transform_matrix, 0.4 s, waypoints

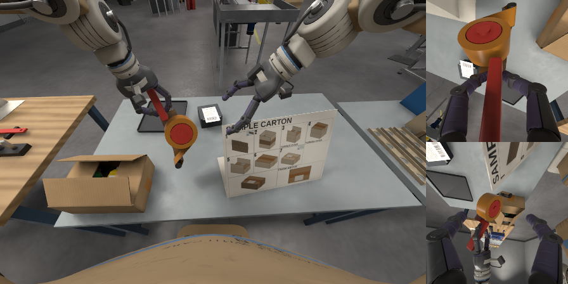R 397 -43 336, 6 60 -80, -99 -5 -12, 104, tips 0 -61 146, 0 60 147. L 449 164 298, 21 -16 -96, -39 89 -24, 15, tips 0 14 145, 0 -17 147. Base. Head 0 52. Camera 98 -1 591, 61 0 -79, 0 -100 0
right matrix: 0.112 -0.992 0.063 0.397 -0.799 -0.052 0.599 -0.043 -0.591 -0.117 -0.798 0.336; gripper: 0.104; thumb: 0.000 -0.061 0.146; index: 0.000 0.060 0.147
left matrix: -0.894 -0.394 0.213 0.449 -0.430 0.888 -0.161 0.164 -0.125 -0.236 -0.964 0.298; gripper: 0.015; thumb: 0.000 0.014 0.145; index: 0.000 -0.017 0.147
base: 0.000 0.000 0.000
head: -0.001 0.908

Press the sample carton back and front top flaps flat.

right matrix: -0.056 -0.990 0.130 0.399 -0.719 0.130 0.682 -0.008 -0.692 -0.055 -0.719 0.336
left matrix: -0.932 -0.046 0.361 0.462 -0.245 0.812 -0.530 0.177 -0.268 -0.582 -0.768 0.405; gripper: 0.000; thumb: 0.000 -0.013 0.129; index: 0.000 0.027 0.118
head: -0.004 0.909
